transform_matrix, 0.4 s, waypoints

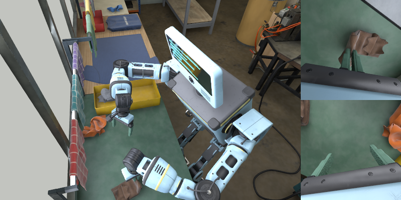R 490 -183 145, 17 7 -98, 40 -92 0, 100. L 556 71 88, 0 0 -100, 100 -8 0, 6. Base. Camera 714 411 1086, -38 -55 -75, -83 55 2
right matrix: 0.901 0.401 0.166 0.490 0.395 -0.916 0.070 -0.183 0.180 0.002 -0.984 0.145; gripper: 0.100
left matrix: 0.079 0.997 -0.003 0.556 0.997 -0.079 0.000 0.071 0.000 -0.003 -1.000 0.088; gripper: 0.006
base: 0.000 0.000 0.000

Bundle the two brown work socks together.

right matrix: 0.901 0.402 0.165 0.490 0.395 -0.916 0.071 -0.183 0.180 0.001 -0.984 0.145
left matrix: 0.046 0.999 0.003 0.572 0.999 -0.046 -0.005 0.069 -0.005 0.003 -1.000 0.094; gripper: 0.007
